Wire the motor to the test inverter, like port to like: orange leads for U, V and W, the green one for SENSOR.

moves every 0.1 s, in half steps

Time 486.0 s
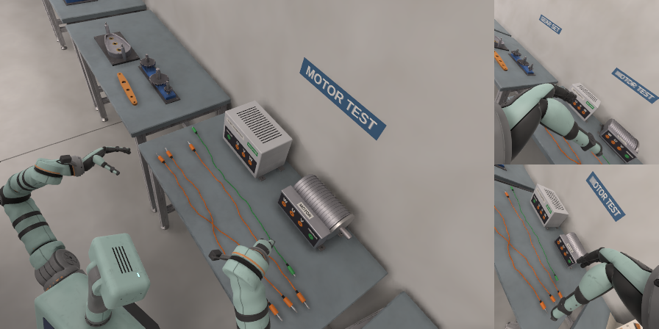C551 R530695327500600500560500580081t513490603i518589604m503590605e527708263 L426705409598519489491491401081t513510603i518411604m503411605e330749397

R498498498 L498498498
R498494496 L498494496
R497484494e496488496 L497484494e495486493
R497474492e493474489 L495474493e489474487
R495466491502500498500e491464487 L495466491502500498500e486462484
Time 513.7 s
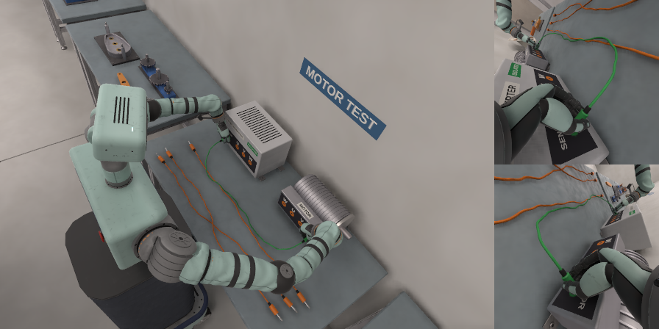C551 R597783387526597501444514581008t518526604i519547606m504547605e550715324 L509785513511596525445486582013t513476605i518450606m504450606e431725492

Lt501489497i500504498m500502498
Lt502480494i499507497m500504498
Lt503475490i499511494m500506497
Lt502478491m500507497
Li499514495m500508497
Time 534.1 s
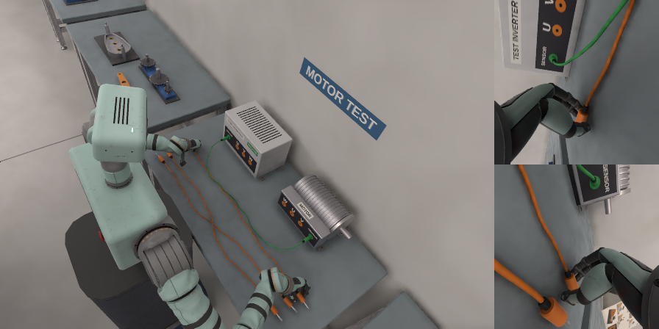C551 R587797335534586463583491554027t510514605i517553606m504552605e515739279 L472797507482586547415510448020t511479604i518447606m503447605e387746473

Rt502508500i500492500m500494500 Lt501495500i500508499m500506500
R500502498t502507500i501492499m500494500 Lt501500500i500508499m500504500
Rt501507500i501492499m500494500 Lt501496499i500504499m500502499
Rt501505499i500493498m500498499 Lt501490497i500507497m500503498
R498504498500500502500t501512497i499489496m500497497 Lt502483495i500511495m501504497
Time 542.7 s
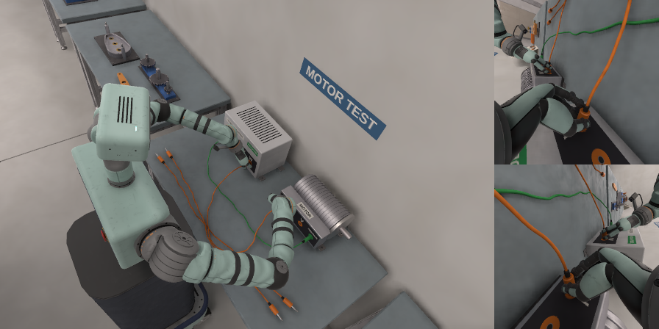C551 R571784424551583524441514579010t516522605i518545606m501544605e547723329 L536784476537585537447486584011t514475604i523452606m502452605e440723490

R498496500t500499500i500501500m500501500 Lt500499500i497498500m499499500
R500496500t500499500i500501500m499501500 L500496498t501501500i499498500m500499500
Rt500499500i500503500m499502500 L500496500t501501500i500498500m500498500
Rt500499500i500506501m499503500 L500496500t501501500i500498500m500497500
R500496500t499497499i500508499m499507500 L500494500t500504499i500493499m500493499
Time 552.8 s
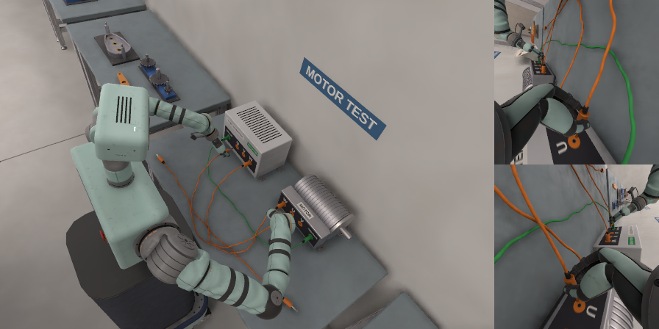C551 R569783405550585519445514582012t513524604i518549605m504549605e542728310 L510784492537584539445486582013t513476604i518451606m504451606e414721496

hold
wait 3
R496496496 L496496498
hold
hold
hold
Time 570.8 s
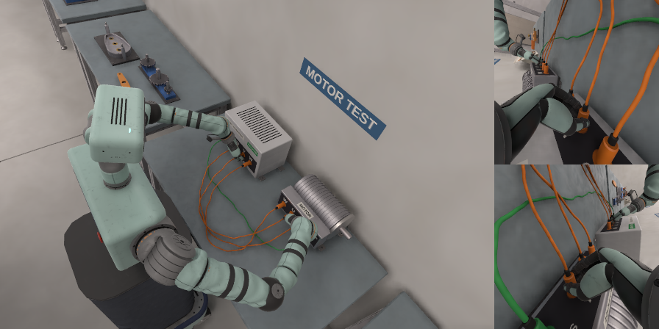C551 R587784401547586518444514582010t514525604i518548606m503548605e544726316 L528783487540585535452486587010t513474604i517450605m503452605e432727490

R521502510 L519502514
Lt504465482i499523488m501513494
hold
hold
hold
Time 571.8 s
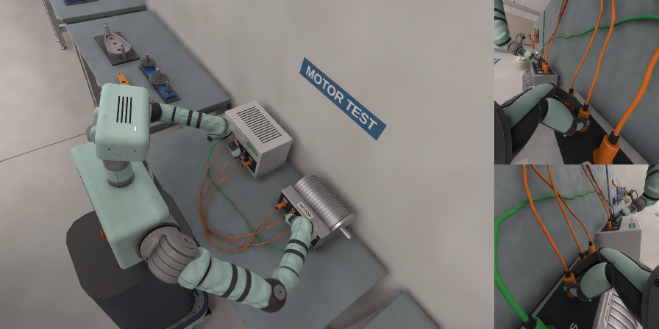C551 R587784401548586518444514582010t513525604i519548606m504548605e544725314 L528783487540585536452486587010t515474604i518450605m500453605e431726491

Rt504532485i498478488m500489495
Rt503525490i498482492m500492497 Lm504514493
Rt504529488i498480491m501491496
Rt503524491i500484493m501492497 Lt501474489i499519492m504512494
R496496498t501508498i500494498m500497499 Lt500491497i500507498m501504498
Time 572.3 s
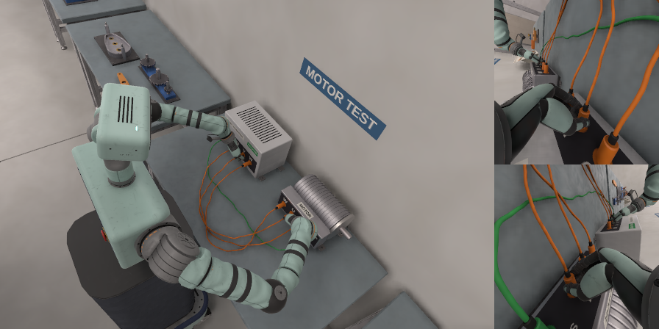C551 R586784400548586518444514582011t513525604i519548606m503548605e544725313 L528783487540584536452486587010t514474604i518450606m502452606e430726491

R496496498t500499500i499500500m499500500 L496496498t500501500i500499500m498500500
R496496498i498502500m500501500 Lt500501500i500499500m498499500
R498496500t500499500i499502500m500502500 L498496500t500501500i500498500m499498500
R500496500t500499499i499502499m500503499 Lt500501500i500498500m499497500
R500494500t501496499i499507499m500507499 L500494500t500504499i500495499m499493499
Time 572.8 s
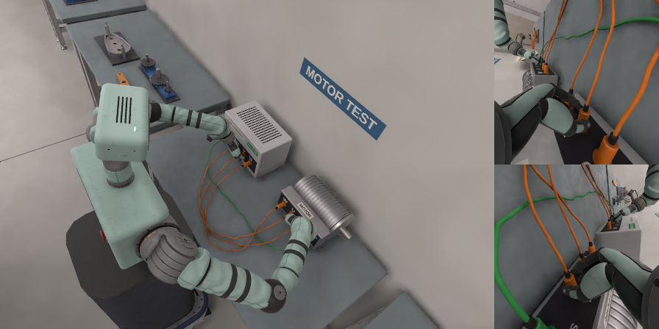C551 R586784400548586518444514582016t512522604i518551606m502551605e544725314 L528783487540585536452486587016t514477605i518447606m500450606e430726491

R496492500t500492499i500512499m500511500 L498492498t500509499i500490499m501487499
R494488497t500488501i500515500m501515501 L494488495t499513500i500486500m501484500
R489478491t500485501i500516500m501517501 L487478492t499515500i500484500m501483500
R481466486t500491500i500511500m501512500 L481468490i500490500m503488500
R472458479502504500500 L472458485498496498500t500505500m503494500
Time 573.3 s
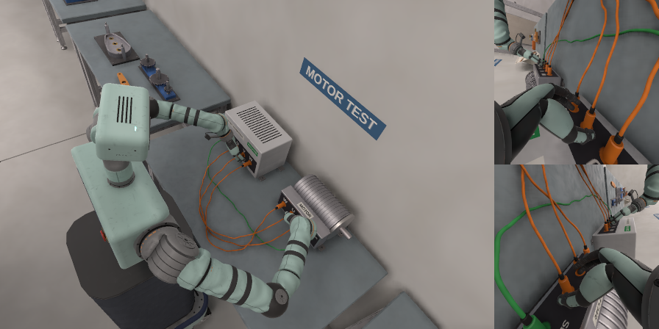C551 R584778398548586518445514582053t513506604i517572605m503572605e545723310 L525778486540585536452486586053t513493604i518428605m502428605e428724493

R467452472504508500500t500499500 L460450481498490496500
R460448461506512501500 L448448476496484496500i500499500
R455448455508516501500 L441450473494480495500
R451448452508518501500 L436448475495478493500
R449448450508520501500 L434448475495476493500
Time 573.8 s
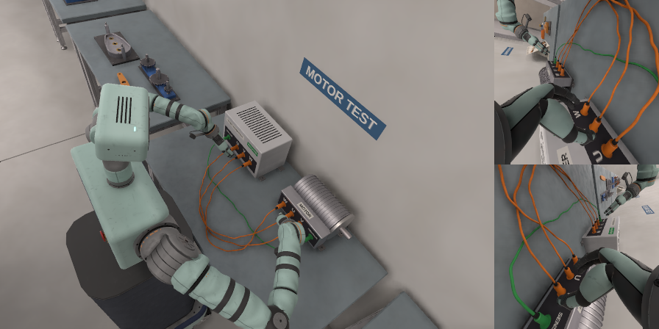C551 R572764387551585516457509590054t513506605i517573605m503573605e542714293 L510764479538584540436492577054t513494604i518427605m503427605e412717498

R449450448510520501500 L434450475495474493500
R451450448510520501500 L437450473493474493500
R457454455508518501500 L442454475494478495500
R462462462506516501500 L450462480496482496500
R473472473504510502500 L465472486496486498500
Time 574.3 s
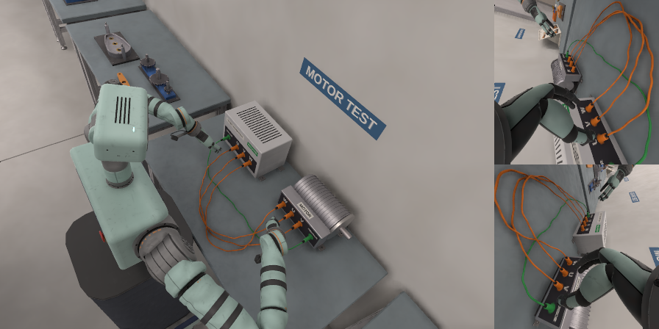C551 R560753375553584514473501596054t513506605i517573605m503573605e534704277 L495752473534584543422499562054t513494604i518427605m503427605e396710498

R484482484504506502500 L479482492498492498500
R493492493502504500500 L490490497
hold
hold
hold
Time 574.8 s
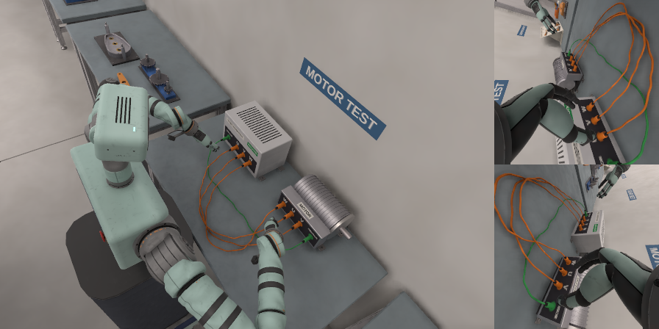C551 R559751374553584514475500597054t513506605i517573605m503573605e532701275 L493751473533584544420500560054t513494604i518427605m503427605e394709498

hold
R496496498
hold
hold
L498498500
hold
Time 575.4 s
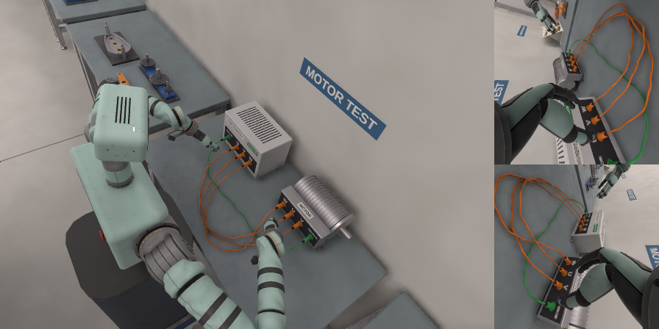C551 R559751373553584514475500597054t513506605i517573605m503573605e532701274 L493751473533584544420500560054t513494604i518427605m503427605e394709498

hold
hold
hold
hold
hold
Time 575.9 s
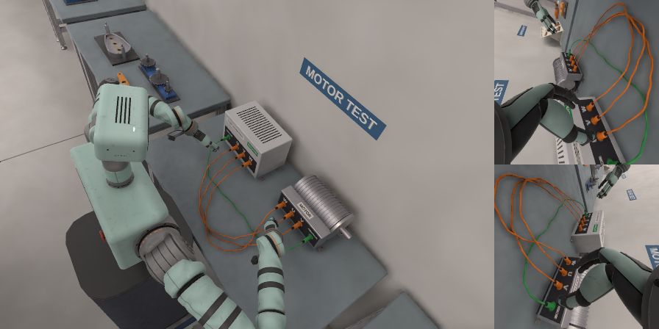C551 R559751373553584514475500597054t513506605i517573605m503573605e532701274 L493751473533584544420500560054t513494604i518427605m503427605e394709498

done
